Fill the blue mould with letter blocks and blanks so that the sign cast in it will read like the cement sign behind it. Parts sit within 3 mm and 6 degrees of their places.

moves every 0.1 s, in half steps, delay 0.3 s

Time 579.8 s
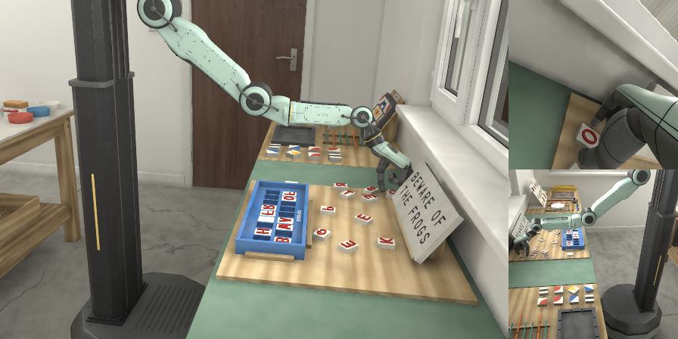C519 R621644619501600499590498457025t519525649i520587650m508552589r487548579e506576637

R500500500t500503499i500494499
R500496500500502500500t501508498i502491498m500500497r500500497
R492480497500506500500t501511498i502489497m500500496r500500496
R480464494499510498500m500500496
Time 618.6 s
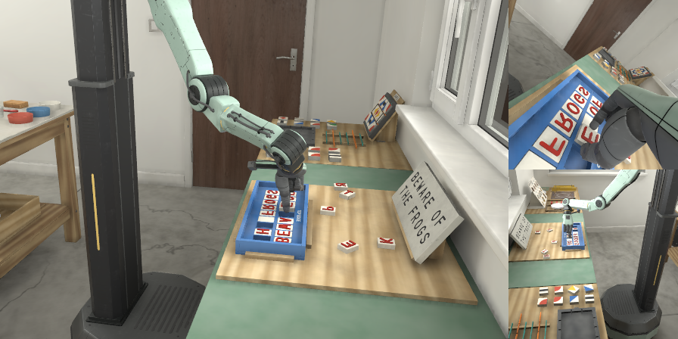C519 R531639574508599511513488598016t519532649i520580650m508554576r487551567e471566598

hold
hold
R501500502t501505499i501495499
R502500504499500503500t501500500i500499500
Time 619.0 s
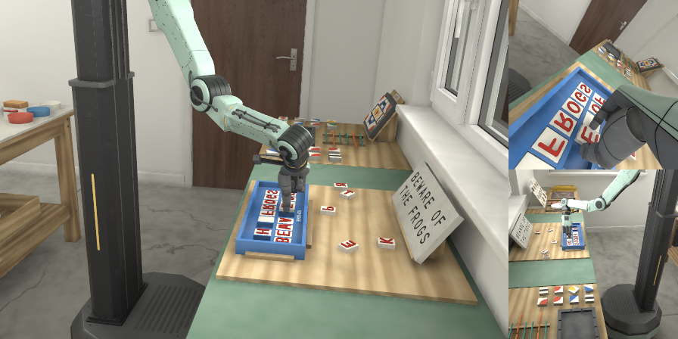C519 R531640574502600504514496599016t520532649i520580650m508554576r487552567e472566600

Rt500499500i500501500
hold
Rt500499500i500501500
R500498500i500502500
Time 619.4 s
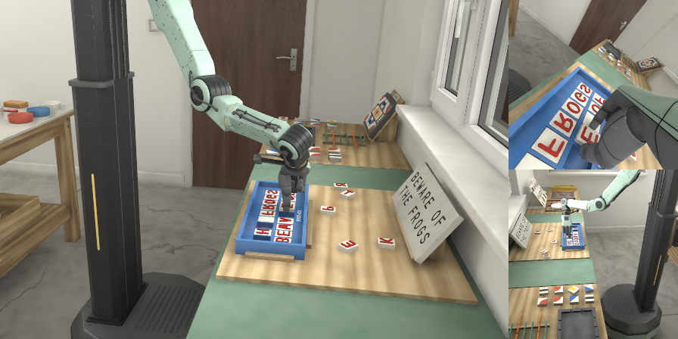C519 R531640574501600504514496599017t520531649i520581650m508554576r487552567e472566601

R500490500t499495500i499505500m500499506r500498505
R501482502t499493500i499508500m500500507r500499506
R507478506500504500500t499490500i499509500m499500507r500499506
R518476514500508500500t500490500i500510500m499500507r500499506
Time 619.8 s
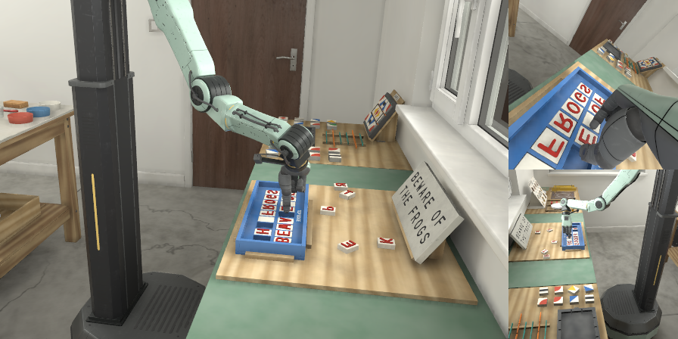C519 R531640574501600504514496599019t520530649i520582650m508554576r487552568e472566601

R542478533500516500500t500492500m500499506r500498505
R564482552500524500500r500498504
R578490563500528500500
R585496568500528500500m500500501
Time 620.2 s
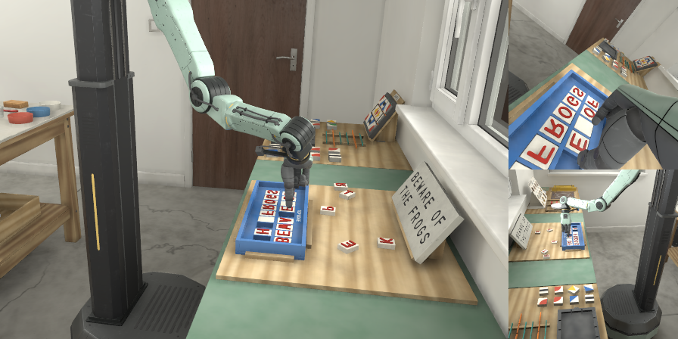C519 R534634577501600503519497598036t519518649i520594650m508553586r487550576e472567602

R587500567500528500500r500500501
R587500567499530498500
R587502567499530498500
R587504567499530498500
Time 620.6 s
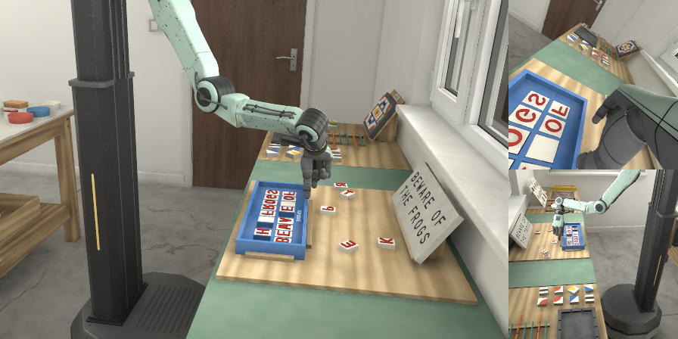C519 R552633591500600503538497592040t519515649i520596650m508553589r487548579e475568609

R587514567499530498500
R581524564501528497500
R562528548501522497500
R541526531498514496500
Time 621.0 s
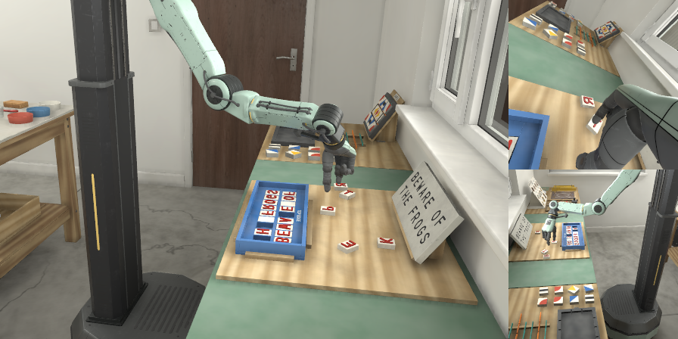C519 R571634605500600502558498581040t519515649i520596650m508553589r487548580e481568615

R519516513498506496500
R504506505
hold
hold
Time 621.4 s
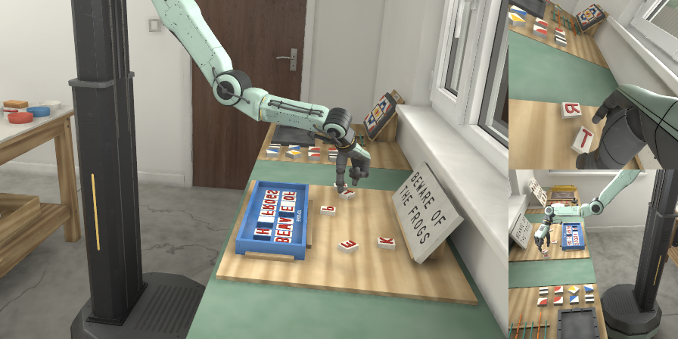C519 R583639615501600501569498572040t519515649i520596650m508553589r487548580e487565620

R499520498500502500500t500502500i500498500
R498536496t500505500i500495500
R499526498t500508500i500492500
Rt500510500i500490500
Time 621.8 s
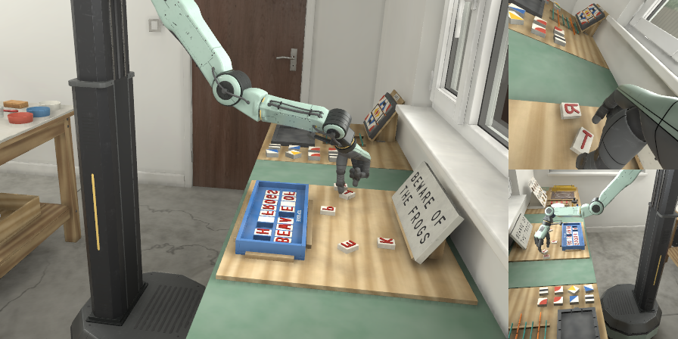C519 R583640615502600501569498572040t519515649i520596650m508553589r487548580e487565620

Rt500511500i500494500
Rt500504500i500494500
R500500500t500500499i500496499
R499498498t501503498i501492498m500500498r500501498
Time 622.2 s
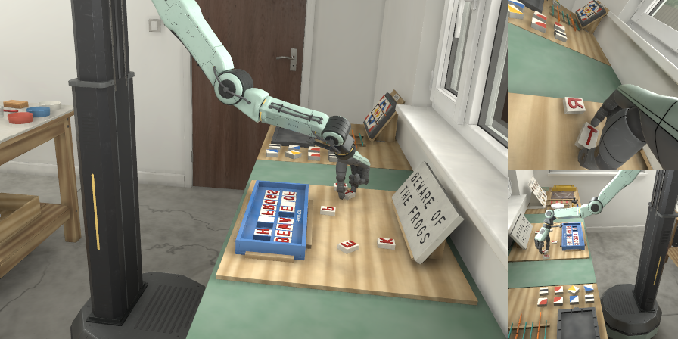C519 R583645615501600502570498572026t519525649i520587650m508553589r487548580e489564620

R494480492t501509498i501490498m500499496r500500496
R484462481t501511498i501491498
R463452455m500500496r500500496
R442450430i501491498m500500496r500500497
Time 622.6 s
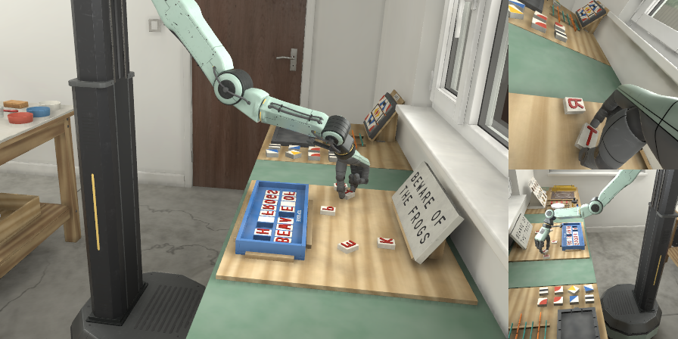C519 R583644614501600501570498572024t519525648i520584650m508553588r487549579e488564620

R430460413m500500496r500500497
R424472405m500500496r500501497
R422486404501504502500
R422496406500510500500m500500496r500501497
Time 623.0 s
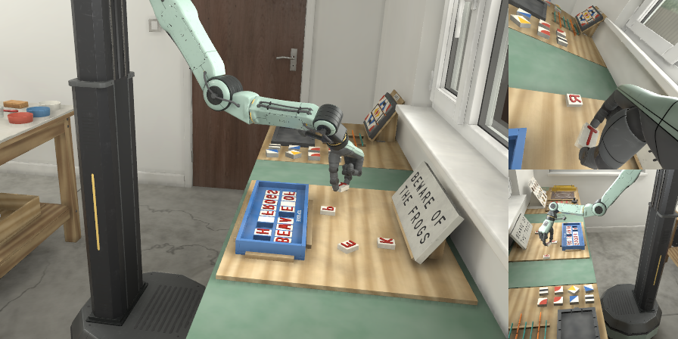C519 R574633603502600501570497571023t519526648i520584650m508552583r487548574e481569618

R422502406499522498500
R422502404499534498500m500501497r500501497
R422502404498540496500
R422500406496542497500
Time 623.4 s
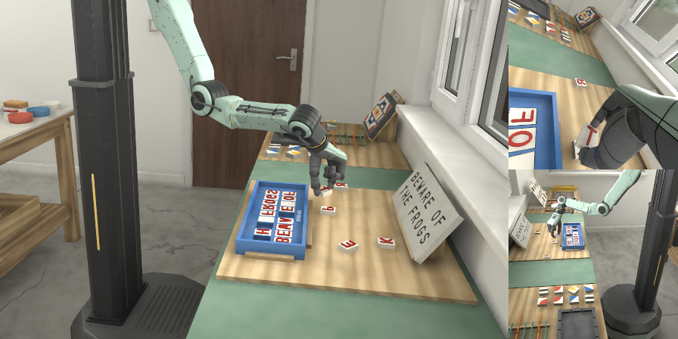C519 R557630582504600501574496567023t519526648i520584650m508552578r487550570e471572612

R422500406496544497500m500501499r500501499
R422502406496544497500
R422502406496544495500
R423504408496544495500
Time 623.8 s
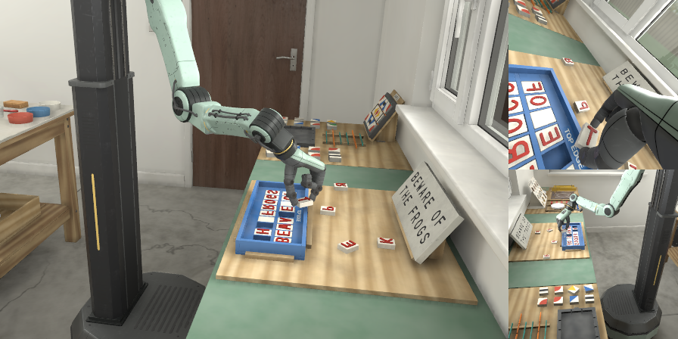C519 R539630561507600499591494541024t519526648i520584650m508553576r487551568e457577611

R425514407495544498500
R429524412495542498500
R446528433495532498500
R464526457496520500500
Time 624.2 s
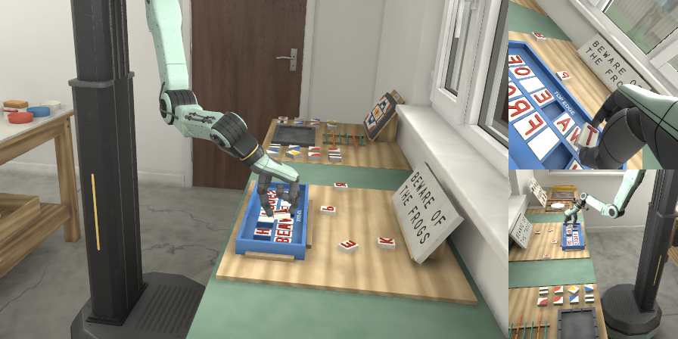C519 R522631540509599494599491509024t519526648i520584650m508554575r487551567e448579611

R483516479496510502500
R495506494
hold
hold
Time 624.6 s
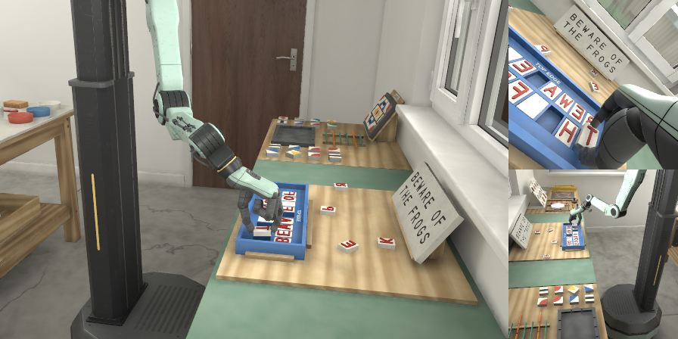C519 R512637527509599490599490489024t519526648i520584650m508554575r487551567e443580610

R502502499
R504506498501500497500
R504508498
R500510500
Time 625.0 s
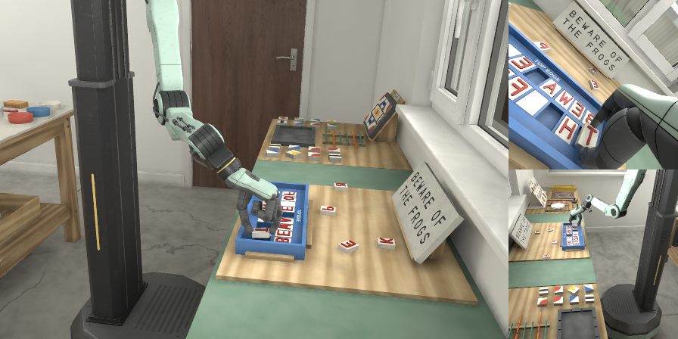C519 R511637527508599489599490488024t519526648i520584650m508554575r487551567e443580610

R495508504
R494504507503500501500
R498504501512500506500
R504504494518498509500
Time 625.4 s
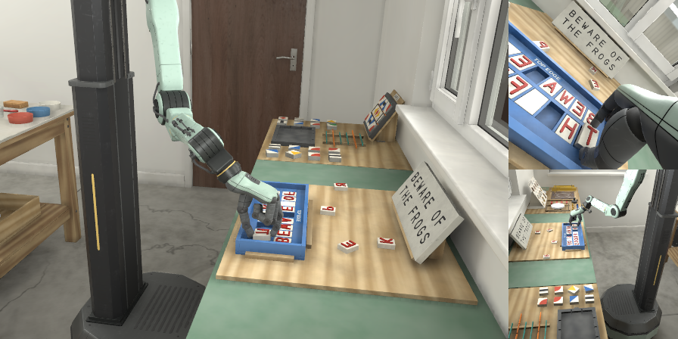C519 R512639526509599490599489488024t519526648i520584650m508554575r487551567e443580610

R505504496512500507500
hold
hold
R499500503500500500500
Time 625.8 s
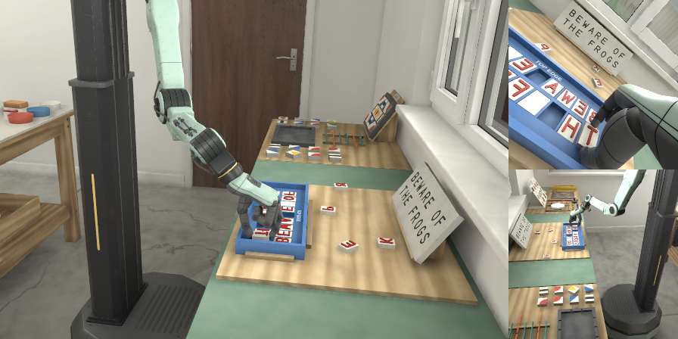C519 R512640526505600498599495488024t519526648i520584650m508554575r487551567e445578606

hold
hold
R501500497t501507499i501492499
R501500497503498501500t500502500i500497500
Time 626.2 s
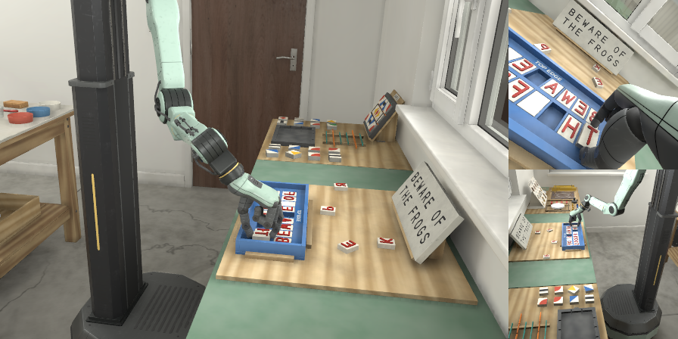C519 R512640527504600499599496487024t519526648i520584650m508554575r487551567e445577605

Rt499500500i500501500
Rt500499500
Ri500501500
R500498500t500499500i500501500
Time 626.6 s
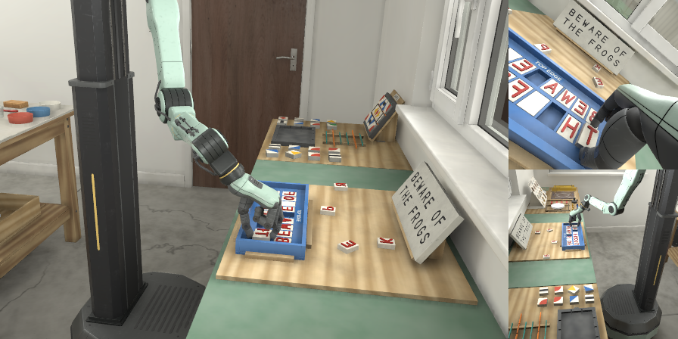C519 R512640526504600500599496488025t519525648i520585650m508554575r487551567e446577604

R500490500t500497500i500503500
R503482501500502500500t500496500i500503500
R509478500500506500500t500497500i500504500m500499506r500498505
R522478500500512500500m500497509r500497508
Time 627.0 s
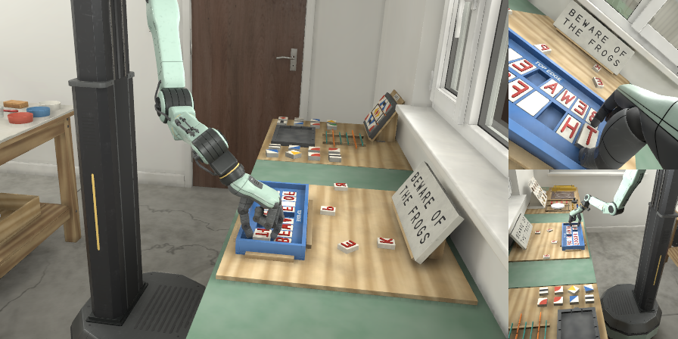C519 R512639526504600500599496488027t519524648i519587650m508554575r487551567e446577604

R555478500500526500500m500499510r500498509
R587484501500538500500m500500507r500499507
R603490502498544501500m500501505r500500504
R609496502498546501500r500500502
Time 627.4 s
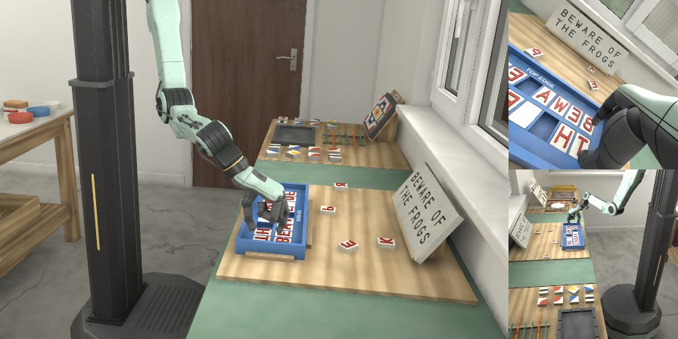C519 R516635526504600500598496480031t519521648i519591650m508552583r487549574e446577605

R606500501500544500500r500500501
R602500500500542500500
R598506500497540499500
R596516501497538499500
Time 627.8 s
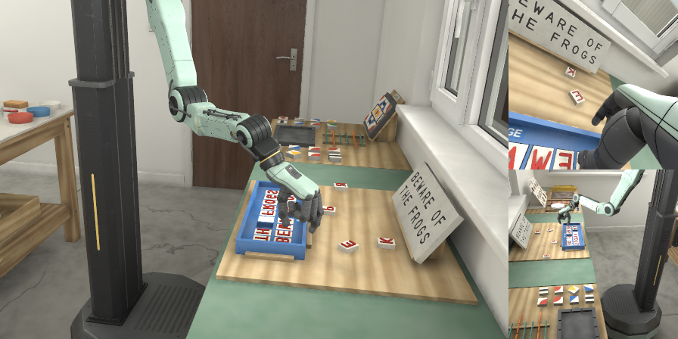C519 R538633526502600499586498449032t519521648i519591650m508553589r487548579e455576607

R587522501498534501500
R570524502498528501500
R550524503497520499500
R522514500
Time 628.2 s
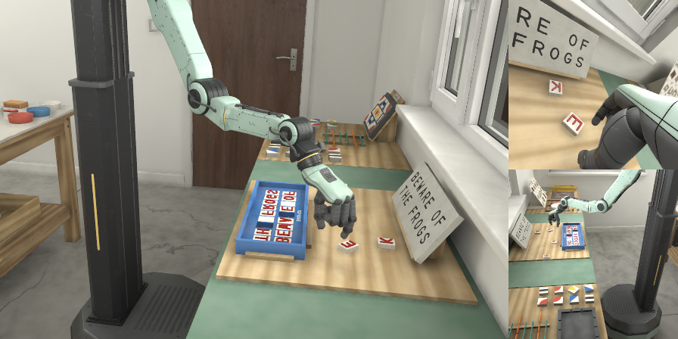C519 R559636526501600499567498426032t519521648i519591650m508553589r487548579e470569604

hold
hold
R500500500
hold
